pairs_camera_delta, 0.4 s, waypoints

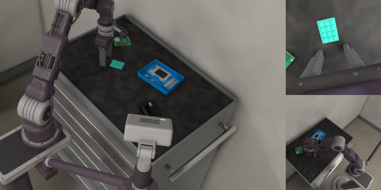R -152 -150 1511, -9 66 75, -30 70 -65, 51. Camera 1061, 9 -66 -75

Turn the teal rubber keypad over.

position x=+2 y=-28 z=-31 rotation rx=+0.1 ry=-0.1 rz=+0.1 grip=+14
